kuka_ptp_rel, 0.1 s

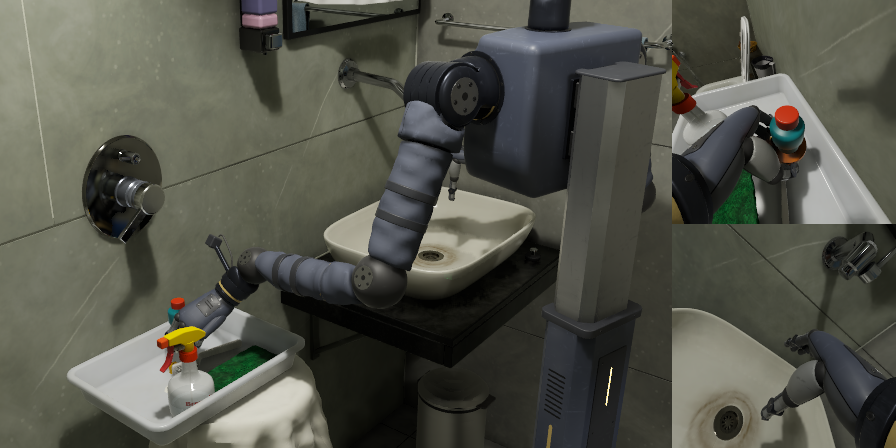R joints -3 25 -14 117 16 -44 9, 519 -182 944, 41 12 -90, 86 27 43, 96, tips 15 -12 123, 21 106 124, 4 106 125, -13 107 122, -28 104 102. L joints -7 25 10 84 -19 -61 118, 432 568 789, 50 12 -86, 24 -97 0, 30, tips 14 -16 124, 15 -77 125, 6 -46 63, -10 -42 56, -22 -42 51. Torso joints 811. Base. Camera -911 1148 1622, 75 -54 -38, -58 -81 0

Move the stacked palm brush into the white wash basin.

R: PTP_REL {A1 -0.09, A2 0.03, A3 0.04, A4 0.08, A5 0.00, A6 0.03, A7 0.01}
L: PTP_REL {A1 -1.63, A2 0.45, A3 0.08, A4 3.01, A5 1.09, A6 -0.29, A7 -0.75}
L: GRIP(15.0)
